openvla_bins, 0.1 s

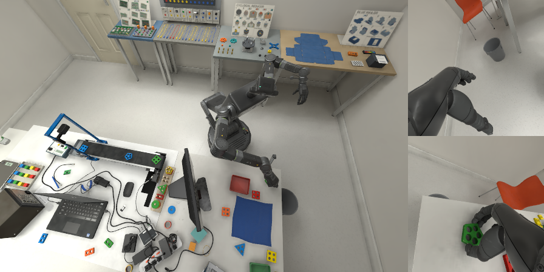R 468 321 1112, 3 47 88, 71 61 -35, 44, tips 15 17 124, 24 76 125, 6 76 125, -10 40 60, -21 40 54. L 820 -333 1380, 4 47 88, -12 -87 47, 96, tips 15 12 123, 21 -106 124, 4 -106 125, -13 -107 122, -28 -104 102. Base. Camera 1163, -3 -47 -88

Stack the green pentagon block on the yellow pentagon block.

128 125 123 127 130 127 79 128 129 129 128 128 128 128 128 128 128 129 127 128 129 126 128 128 128 128 128 128 255 128 128 128 128 128 128 128 128 128 128 128 128 128 128 128 128 128 128
